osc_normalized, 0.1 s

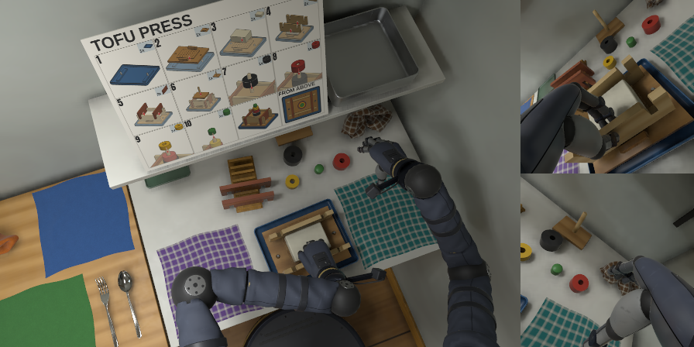R 551 -311 175, 0 0 -100, 100 0 0, 96, tips 15 -12 123, 21 106 124, 4 106 125, -13 107 122, -28 104 102. L 384 -98 103, 0 2 -100, -100 0 0, 7, tips 15 -33 124, 24 -56 125, 6 -54 125, -10 -43 56, -22 -42 51. Base. Camera 341 84 1180, 28 -11 -96, -33 -94 1

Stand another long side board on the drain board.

[0.000, 0.000, 0.000, 0.000, 0.000, 0.000, -1.00, 0.000, 0.000, 0.000, 0.000, 0.000, 0.000, 0.000, 0.000, 0.000, 0.000, 0.000, 0.000, 0.000, 0.000, 0.000, 0.000, 0.000, -0.011, 0.000, 0.000, 0.000, 1.00, 0.000, 0.000, 0.000, 0.000, 0.000, 0.000, 0.000, 0.000, 0.000, 0.000, 0.000, 0.000, 0.000, 0.000, 0.000, 0.000, 0.000, 0.000]
